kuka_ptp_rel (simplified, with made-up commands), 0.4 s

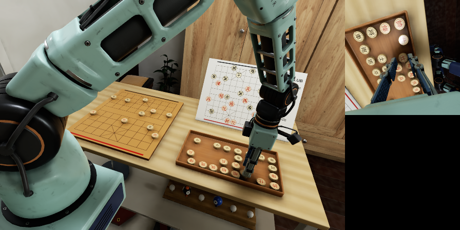R joints 55 48 11 95 -13 38 -127, 391 -386 822, 0 0 -100, -100 1 0, 35. Torso joints 364. Base. Camera -115 -260 1306, 80 23 -55, 32 -95 6

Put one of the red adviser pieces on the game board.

PTP_REL {A1 -0.17, A2 1.99, A3 -0.40, A4 -0.12, A5 -0.48, A6 -1.89, A7 0.23}
GRIP(0.0)
